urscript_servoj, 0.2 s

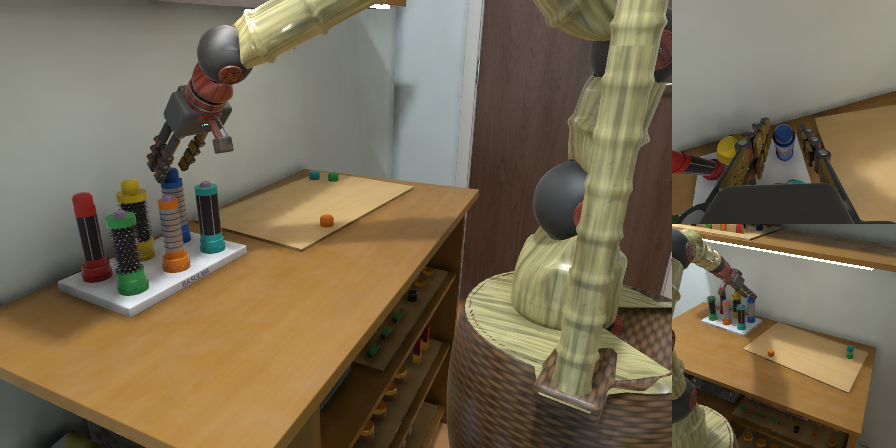R joints -32 -11 53 73 -48 35 70, 681 260 173, 71 -7 -70, -9 -100 1, 44. Torso joints 20. Camera -101 790 390, 57 -74 -36, -80 -60 -1
servoj([-0.5501, -0.2002, 0.9322, 1.2790, -0.8408, 0.6152, 1.2135])
rq_move(169)
set_torso([0.020])

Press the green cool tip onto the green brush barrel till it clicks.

servoj([-0.5569, -0.2812, 0.9478, 1.3474, -0.8433, 0.6121, 1.2152])
